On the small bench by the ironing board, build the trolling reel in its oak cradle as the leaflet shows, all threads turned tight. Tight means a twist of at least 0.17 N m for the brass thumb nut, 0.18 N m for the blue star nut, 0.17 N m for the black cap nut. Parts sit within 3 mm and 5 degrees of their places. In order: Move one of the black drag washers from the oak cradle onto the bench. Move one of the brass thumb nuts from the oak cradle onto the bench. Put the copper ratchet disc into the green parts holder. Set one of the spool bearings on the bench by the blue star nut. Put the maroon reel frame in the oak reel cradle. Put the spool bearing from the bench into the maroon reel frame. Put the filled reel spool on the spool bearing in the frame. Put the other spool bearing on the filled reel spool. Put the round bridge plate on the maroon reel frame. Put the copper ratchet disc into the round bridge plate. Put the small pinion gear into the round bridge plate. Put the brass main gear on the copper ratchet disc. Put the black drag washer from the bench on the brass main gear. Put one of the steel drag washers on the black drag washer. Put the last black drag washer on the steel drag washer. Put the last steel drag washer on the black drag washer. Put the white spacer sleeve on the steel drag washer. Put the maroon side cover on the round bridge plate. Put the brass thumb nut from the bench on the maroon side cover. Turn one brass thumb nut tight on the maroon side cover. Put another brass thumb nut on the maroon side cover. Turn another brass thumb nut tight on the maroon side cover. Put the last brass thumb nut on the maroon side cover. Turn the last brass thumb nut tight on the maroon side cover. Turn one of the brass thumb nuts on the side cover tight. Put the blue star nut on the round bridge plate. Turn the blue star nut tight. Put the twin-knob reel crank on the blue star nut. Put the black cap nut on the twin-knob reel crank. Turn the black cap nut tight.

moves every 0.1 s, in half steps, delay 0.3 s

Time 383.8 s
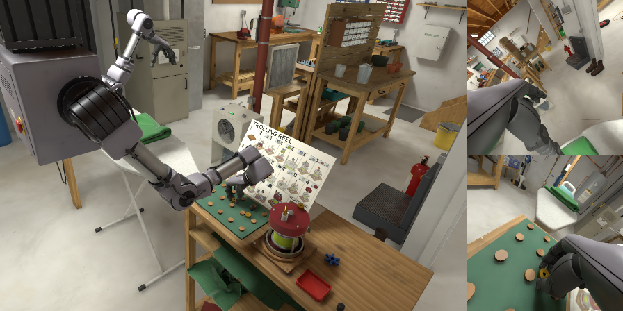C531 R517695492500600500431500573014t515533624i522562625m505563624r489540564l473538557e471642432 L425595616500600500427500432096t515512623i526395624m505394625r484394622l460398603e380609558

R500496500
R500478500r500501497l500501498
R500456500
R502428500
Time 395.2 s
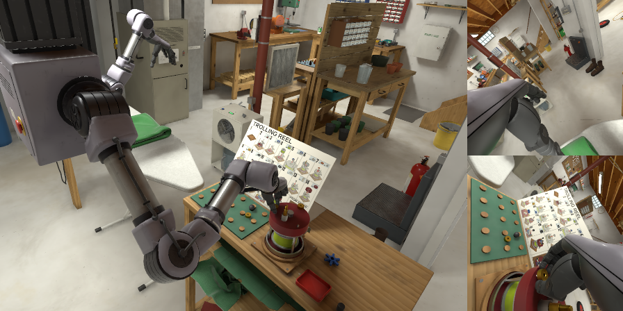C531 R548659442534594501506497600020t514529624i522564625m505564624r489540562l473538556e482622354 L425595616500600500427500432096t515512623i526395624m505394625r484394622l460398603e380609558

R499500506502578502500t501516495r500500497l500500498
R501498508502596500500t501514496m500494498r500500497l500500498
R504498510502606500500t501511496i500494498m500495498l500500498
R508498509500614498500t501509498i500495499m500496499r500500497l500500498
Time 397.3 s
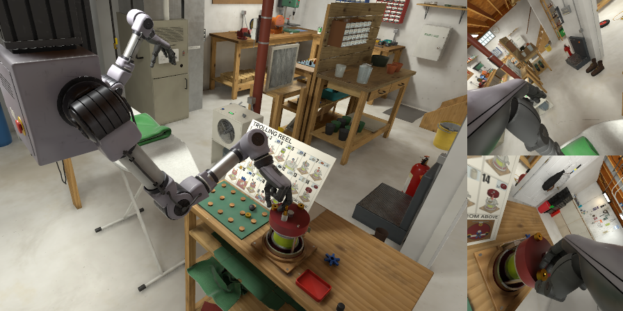C531 R549658443492594468592495461022t515528624i522565625m505565625r488541559l473538554e469646426 L425595616500600500427500432096t515512623i526395624m505394625r484394622l460398603e380609558

R495500495500384500500r500500502
R495498493500378500500
R495498495502380500500r500500501
R495498495502380500500
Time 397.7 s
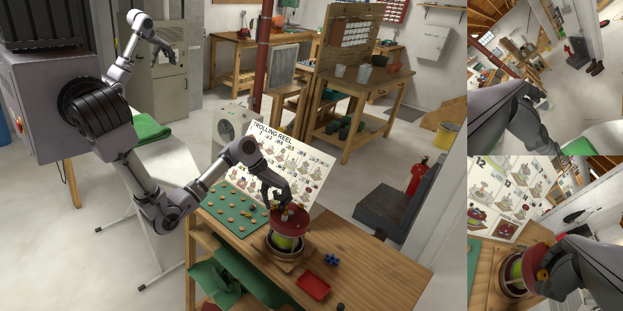C531 R548659443510594468598495518024t515527624i522566625m505566625r489540565l473538559e462650415 L425595616500600500427500432096t515512623i526395624m505394625r484394622l460398603e380609558

R495500495502386502500
R495500495503390504500
R497500492503398504500t500502500i500499500m500499500
R501498492505410503500t500501500
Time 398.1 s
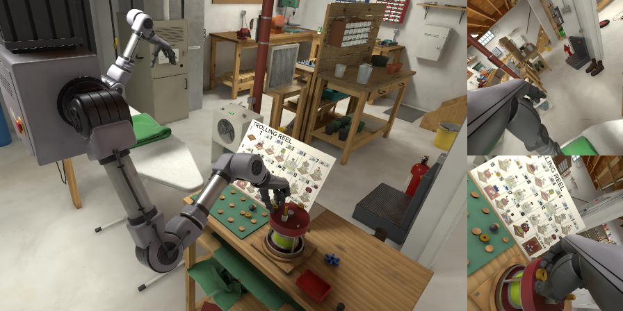C531 R548658442532594485551496586024t515527624i522567625m505566625r489540566l473538559e469645377 L425595616500600500427500432096t515512623i526395624m505394625r484394622l460398603e380609558

R503498493505428503500t501507498i500497499m500498499r500500499
R502498500503482504500t500501500i500499500m500500501r500500501
R499500504502540502500i500501500m500501500r500500501
R497500507502578502500t500509498i500496499m500497499r500500499l500500499
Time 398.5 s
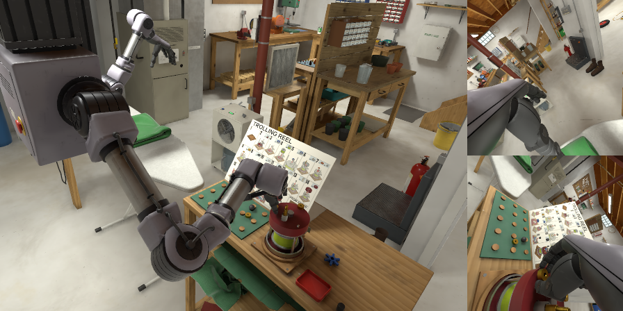C531 R548659442533594508485496599022t515528624i522566625m505565625r489540566l473538559e485617352 L425595616500600500427500432096t515512623i526395624m505394625r484394622l460398603e380609558

R499500508502596500500t502519494i499491498m500491497r500500497l500500497
R503498508500606498500t502522492i499490497m500490496
R504498510500614498500t503519493m500493497r500500497
R505498507500620498500t502517495i499492498m500494498r500500497l500500498
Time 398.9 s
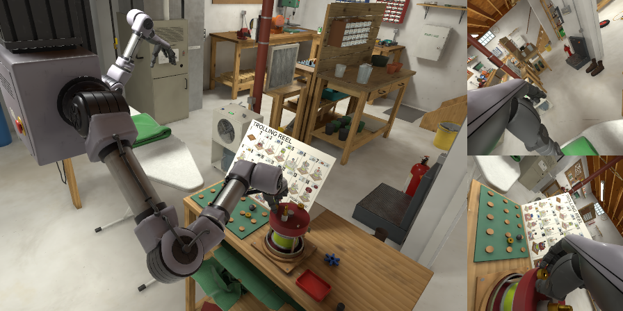C531 R548659442532595500514495599018t515531624i522564624m505564624r489540566l473538559e483621353 L425595616500600500427500432096t515512623i526395624m505394625r484394622l460398603e380609558

R507498507498620500500t502515495i499493498m500495498l500500498
R507498507498622500500t502514496i500494499m500496499r500500497l500500498
R509498505496624501500t502513496i500495499m500497499l500501498
R507498503496612499500t501507498i500498499m500498499r500500499l500500499
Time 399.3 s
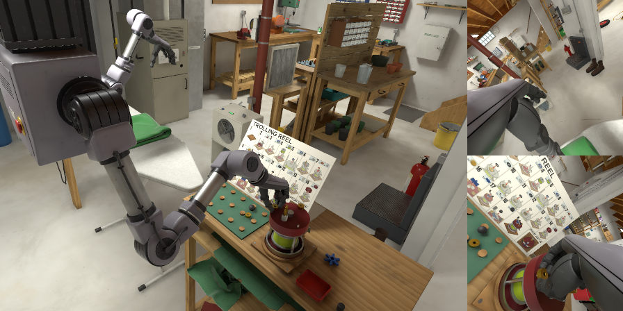C531 R548659442523595478581495558015t515532624i522563624m505562624r489540562l473538556e465648385 L425595616500600500427500432096t515512623i526395624m505394625r484394622l460398603e379610558

R507498503496594499500t500501500i500500499m500499500r500500502l500500501
Rt500499500i500501500m500500499r500500502
R500498500498488498500m500501500
R496500499498434500500t501500500i500502501
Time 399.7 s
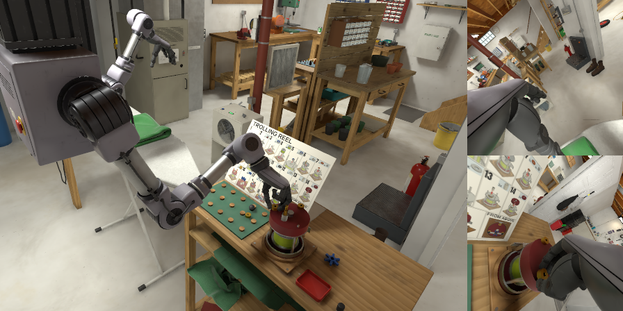C531 R548659442498595468598496480016t514531624i522563625m505562624r489540560l473538554e465649419 L425595616500600500427500432096t515512623i526395624m505394625r484394622l460398603e380610558

R493500497500400500500i500501500m500501500
R493500497500384500500
R495500495500380498500
R497498494502380498500t500500499i500499500
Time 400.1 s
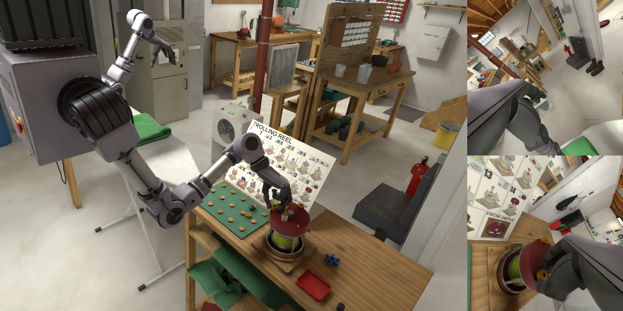C531 R548658443503594467600496497020t515529624i522564625m505564624r489540561l473538555e464649420 L425595616500600500427500432096t515512623i526395624m505394625r484394622l460398603e380609558

R495498493502380500500t500501499
R495498493502386502500
R495500495503392504500
R497500494503398504500t500500501i500502500m500501501r500500505l500500504
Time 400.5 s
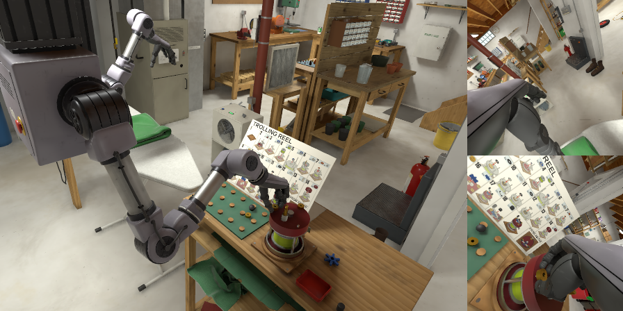C531 R548658442528594480568495573021t515528624i522564625m505564624r489540561l473538555e465649388 L425595616500600500427500432096t515512623i526395624m505394625r484394622l460398603e380609558

R501498494503410504500t500498500m500502501
R503498493503430504500t501508498i500497499m500497499r500500503l500500503
R504498499503484504500t502519494i499490498m500492497r500501498l500500498
R500500502502540502500t503525491i499487496m500488495r500500497
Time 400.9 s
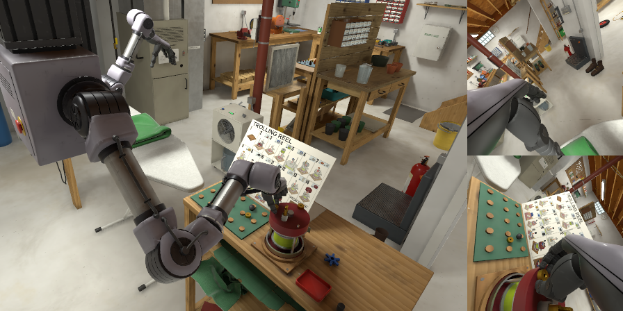C531 R547659442534594504499497600021t515528624i522565625m505565625r489540564l473538557e482623354 L425595616500600500427500432096t515512623i526395624m505394625r484394622l460398603e380609558

R497500507502576502500t502523492m500491497r500500497
R499500508502594500500t502521493r500500497l500500498
R501498508500606500500t503519493i499491497m500492497r500500497l500500498
R505498507500612498500t503517494i499492498m500494497r500500497l500500498
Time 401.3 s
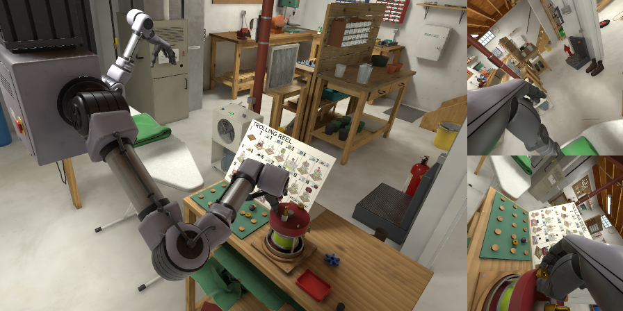C531 R548658441533594505498496600015t515532623i522563624m505562624r489540563l473538556e486616352 L425595616500600500427500432096t515512623i526395624m505394625r484394622l460398603e380609558

R507500507500620498500t503513496i499494499m500495498r500501497l500501498
R507500507498620500500t502512497m500497499l500501498
R505500507498624500500t501511497i500495499r500501497l500501498
R507500505496626501500t501511497i500496499m500498500r500501498l500501498
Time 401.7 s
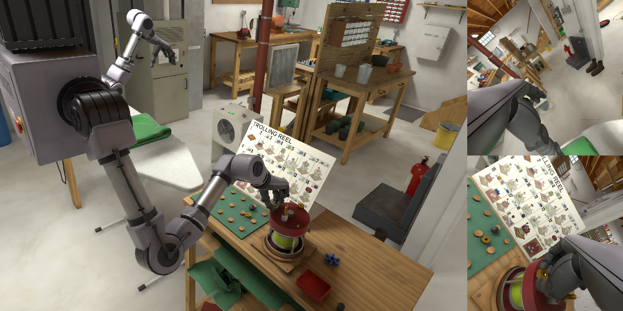C531 R548658442527595483567494574015t515532623i522562624m505562624r489540560l473538554e469643374 L425595616500600500427500432096t515512623i526395624m505394625r484394622l460398603e379610558

R507500503496614499500t501506499i500498500m500499500r500500499l500500499
R506498501496596499500t501500500i500500499m500499500r500500502l500500501
R502498500498548498500t501500500i500501500m500500499
R498500500498488498500t501499500
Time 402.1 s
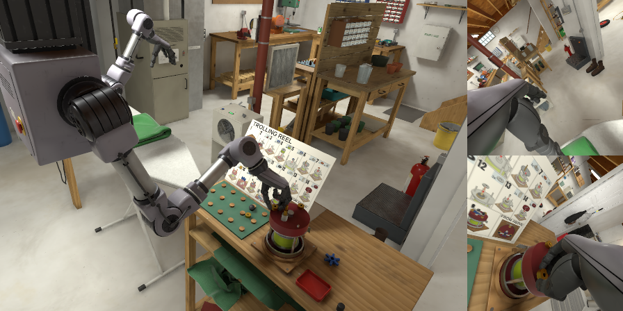C531 R548659442503595469600496497016t515531624i522562625m505562624r488542557l472539552e463650413 L425595616500600500427500432096t515512623i526395624m505394625r484394622l460398603e380610558

R494502499498434500500i500501500m500501499
R493502497500400500500i500501500
R493500497500384500500m500501500
R495498495500380498500t500500499
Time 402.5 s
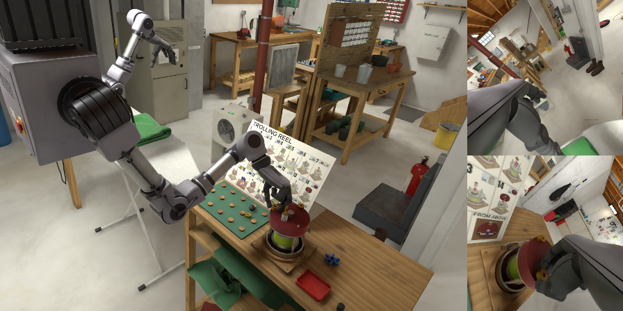C531 R548658443498594467598495479019t515529624i522564625m505563624r488542559l473539553e466647423 L425595616500600500427500432096t515512623i526395624m505394625r484394622l460398603e380610558

R497498494502380500500
R495498493502380500500
R495498495502384502500
R495500495503392504500
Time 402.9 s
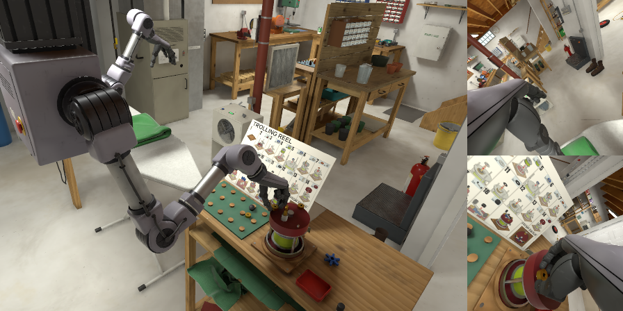C531 R548659442523594475582495557021t516528624i522565625m505564624r488542559l473539553e462651399 L425595616500600500427500432096t515512623i526395624m505394625r484394622l460398603e380609558

R499500492503398504500t499499501m500501501r500498507l500498507
R501498492503410504500t499502501i500498500m500499501
R503498495503432504500r500499506
R502498500502486502500t500504500i500499500m500499500l500500501
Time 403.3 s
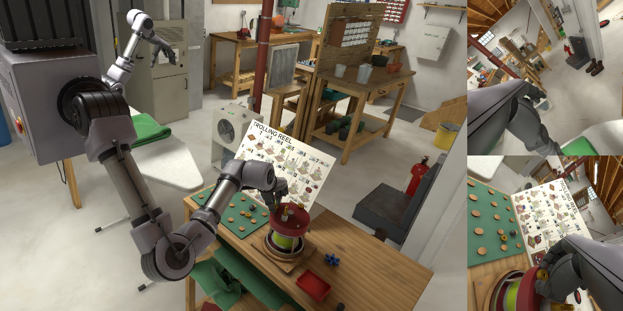C531 R548659442534594498515497599021t516529623i522565625m505564624r488541559l473539553e478630359 L425595616500600500427500432096t515512623i526395624m505394625r484394622l460398603e380609558

R501500504502540502500t501515496i499493498m500494498r500501498l500501498
R497500507502578502500t502523492i499489497m500490496r500500497l500500497
R499498508502594500500t503518494i499491497m500492497
R501498508502606500500t503516495i499492498r500500497l500500498
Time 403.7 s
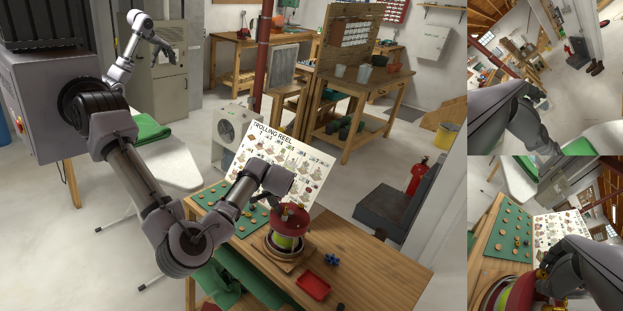C531 R548658442532594509486496599019t515530624i522564625m505563625r489540566l473537560e487615352 L425595616500600500427500432096t515512623i526395624m505394625r484394622l460398603e380609558

R505498507500614498500t503512496i499494498m500495498r500500497l500500498
R505498507500618498500t502509498i500495499m500496499l500500498
R505500507498624500500t500508498i500496499m500497499r500500497l500500498
R507498505498622500500t500508498m500498500l500500498
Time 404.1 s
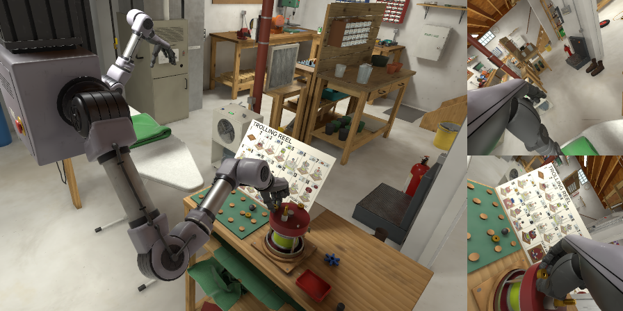C531 R548659442530595489550495587015t515532624i522562625m505562624r489540562l473538556e474636364 L425595616500600500427500432096t515512623i526395624m505394625r484394622l460398603e380610558

R505498505496624501500t500507498r500501497l500501498
R505498505496614501500t501504499i500498500m500499500r500500499l500500499
R505498503496594499500t501500500i500499500m500499499r500500502l500500501
R504498499498564498500t501499500i500501500m500500499
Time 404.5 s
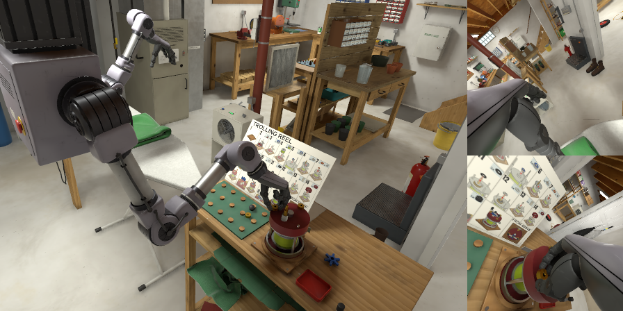C531 R548659442510595471598495518017t515531624i522563625m505562625r489540559l473538554e462651405 L425595616500600500427500432096t515512623i526395624m505394625r484394622l460398603e379610558

R502498502498532500500
R500500500t500499500i500501500m500501500
Rt500499500i500501500m500501500
Rt500498500i500502500m500501500
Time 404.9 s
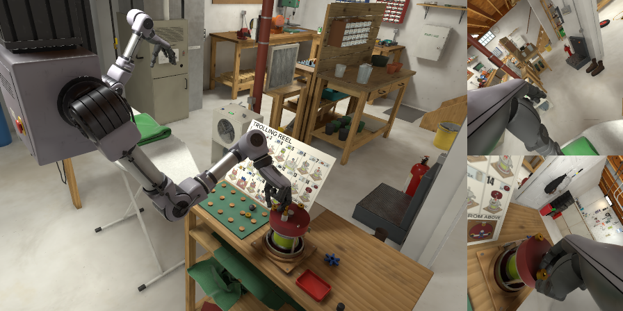C531 R549658442492595469592495461019t515529624i522564625m505563625r489540560l473538554e468646425 L425595616500600500427500432096t515512623i526395624m505394625r484394622l460398603e380610558

R498500500500484500500t500499500
R498500500500458500500i500501500
R496500499500426500500
R493500497500398500500l500500501
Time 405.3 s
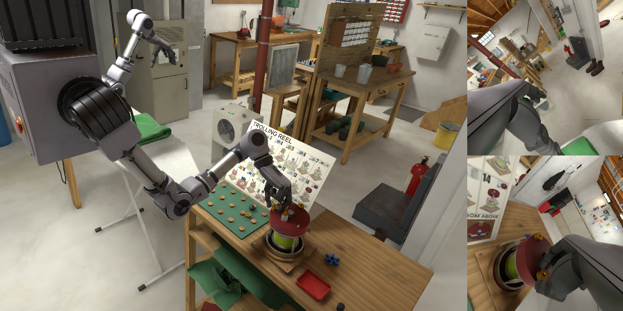C531 R549658443492594468592495461022t515528624i522565625m505564625r489540560l473538554e469646426 L425595616500600500427500432096t515512623i526395624m505394625r484394622l460398603e380609558

R493500495500386500500m500501500r500500503l500500503
R495500495502380498500m500502500r500500504l500500504
R495500495502378498500t500499500r500500505
R493500493502380500500l500500502
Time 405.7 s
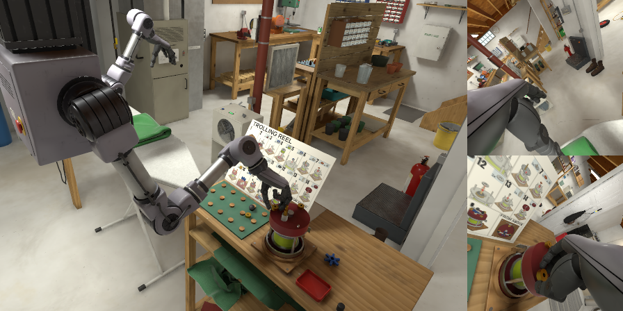C531 R548658442510594468598496518023t515528624i522566625m505565625r489540560l473538555e463650415 L425595616500600500427500432096t515512623i526395624m505394625r484394622l460398603e380609558

R495498495502386502500
R497498494503392504500i500501500l500500501
R497500494503396504500t500502500i500498500m500499500
R501500492503408504500i500499500
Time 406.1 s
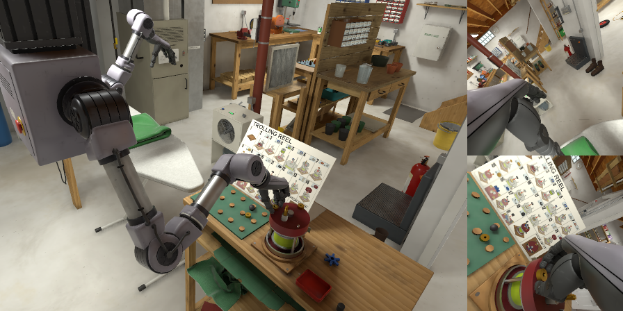C531 R548659442532594486552496586024t515527624i522566625m505566625r489540565l473538559e468644377 L425595616500600500427500432096t515512623i526395624m505394625r484394622l460398603e380609558

R503498493503432504500t501507498i500496499m500498499
R502498500503484504500t500501500i500499500m500500501
R501500504502540502500
R497500507502578502500t500507498i500496499m500497499r500500499l500500499
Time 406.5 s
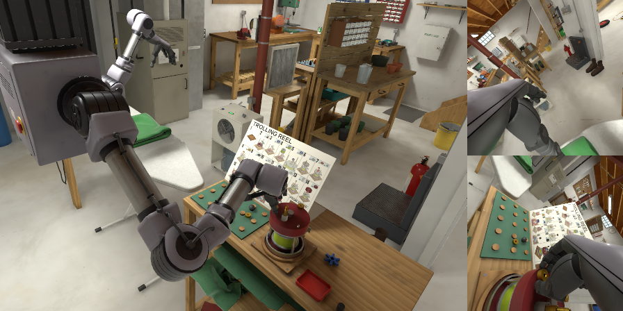C531 R548659441533594509485496599022t515528624i522565625m505566625r489540566l473538559e485617352 L425595616500600500427500432096t515512623i526395624m505394625r484394622l460398603e380609558

R499498508502594500500t502517495i499492498m500492497r500500497l500500497
R501500508500606500500t502522493i499489497m500490496
R505498507500612498500t502518494i499491497m500493497r500500497
R505498507500620498500t502516495m500495498r500500497l500500498
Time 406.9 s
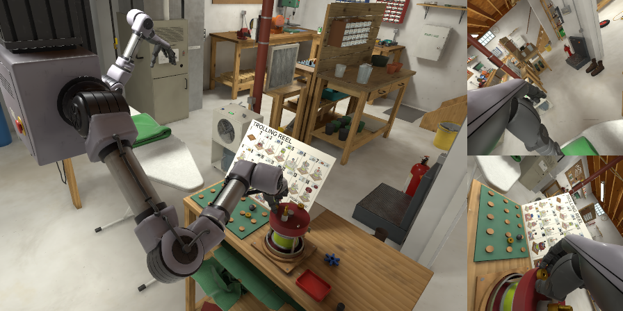C531 R548659442533595500515495599018t515531624i522563625m505564625r489540565l473538559e483621353 L425595616500600500427500432096t515512623i526395624m505394625r484394622l460398603e379609558

R505498507498624498500t502514496i499493498m500496499l500500498
R507498505498624500500t502512496i500494498m500498499r500500497l500500498
R507498505496624501500t502511497i500495499r500501497l500500498
R507498503496612499500t501506498i500497499m500499499r500500499l500500499
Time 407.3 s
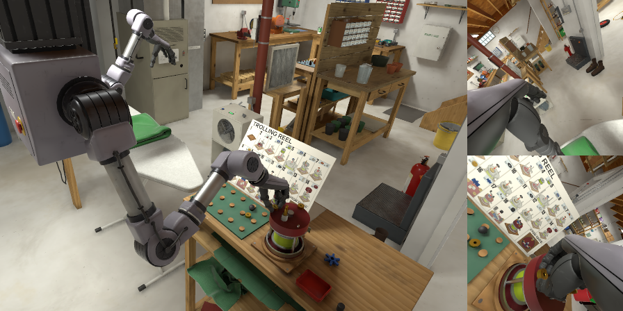C531 R548659442522595478581495558015t514532623i522562625m505562624r489540561l473538556e466648385 L425595616500600500427500432096t515512623i526395624m505394625r484394622l460398603e379610558

R507498503496594499500t499500500i500499500r500500502l500500501
R504498499t500499500i500500499m500499500
R500498500498488498500i500501500m500501500
R494500499498434500500t501500500
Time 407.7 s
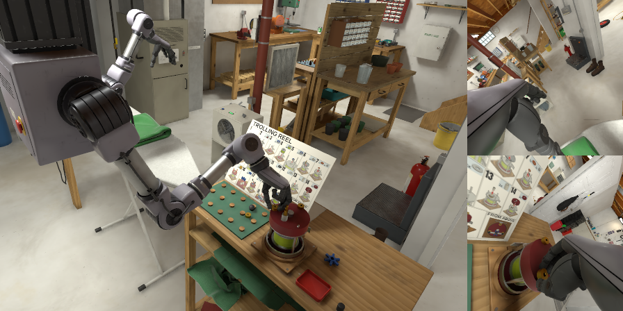C531 R548659442498595468598495480016t514531624i522563625m505563624r488541559l473538554e464649419 L425595616500600500427500432096t515512623i526395624m505394625r484394622l460398603e380610558

R493500497500400500500i500501500
R493500497500386500500i500501500
R495500495500380498500
R497498494502380500500
